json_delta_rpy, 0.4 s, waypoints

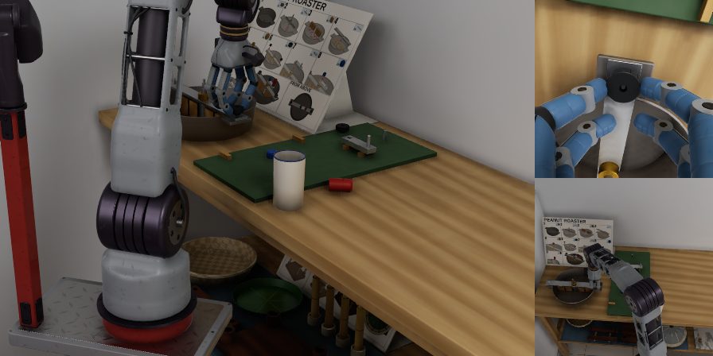R 805 -3 88, 5 5 -100, -86 51 -2, 26, tips 18 -21 147, 18 21 147, -18 17 145, -18 -16 146. Camera -901 -531 656, 89 23 -38, 26 -97 2

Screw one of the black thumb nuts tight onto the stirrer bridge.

{"arm": {"position": {"x": 7.7, "y": -13.4, "z": -0.6}, "rotation": {"roll": 1.0, "pitch": 0.0, "yaw": -52.9}, "grip": 0.06, "thumb": {"thumb_x": 0.2, "thumb_y": 20.6, "thumb_z": -9.2}, "index": {"index_x": 0.0, "index_y": -27.2, "index_z": -12.9}, "middle": {"middle_x": 0.0, "middle_y": -21.9, "middle_z": -9.7}, "ring": {"ring_x": 0.0, "ring_y": 21.9, "ring_z": -10.4}}}
